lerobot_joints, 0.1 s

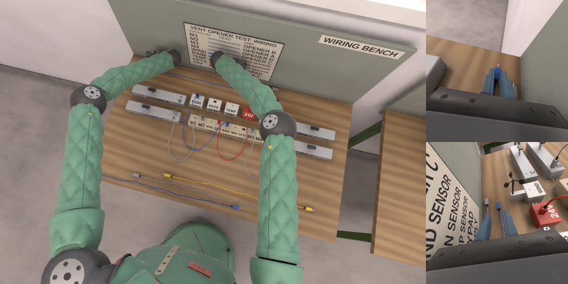R joints 84 -3 -128 44 77 -101 -41, 966 -76 103, -1 -82 -57, -100 1 1, 25. L joints 80 27 -121 53 57 -87 -49, 968 495 36, 0 82 -58, 100 -1 0, 13. Torso joints 811. Base. Camera 304 -46 1265, 27 7 -96, 24 -97 0
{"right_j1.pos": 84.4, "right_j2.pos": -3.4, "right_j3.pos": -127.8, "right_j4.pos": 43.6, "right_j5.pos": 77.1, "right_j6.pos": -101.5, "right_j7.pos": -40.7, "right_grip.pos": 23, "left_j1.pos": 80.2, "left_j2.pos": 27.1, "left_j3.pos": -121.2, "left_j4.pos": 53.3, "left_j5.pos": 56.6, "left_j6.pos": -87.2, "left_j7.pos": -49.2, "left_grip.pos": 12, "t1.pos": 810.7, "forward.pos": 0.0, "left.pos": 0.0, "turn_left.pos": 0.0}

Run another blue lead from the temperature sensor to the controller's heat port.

{"right_j1.pos": 80.7, "right_j2.pos": -5.6, "right_j3.pos": -128.5, "right_j4.pos": 38.2, "right_j5.pos": 76.1, "right_j6.pos": -99.7, "right_j7.pos": -41.7, "right_grip.pos": 23, "left_j1.pos": 80.7, "left_j2.pos": 28.4, "left_j3.pos": -122.6, "left_j4.pos": 53.0, "left_j5.pos": 56.9, "left_j6.pos": -85.5, "left_j7.pos": -50.0, "left_grip.pos": 0, "t1.pos": 811.6, "forward.pos": 0.0, "left.pos": -0.1, "turn_left.pos": 0.0}
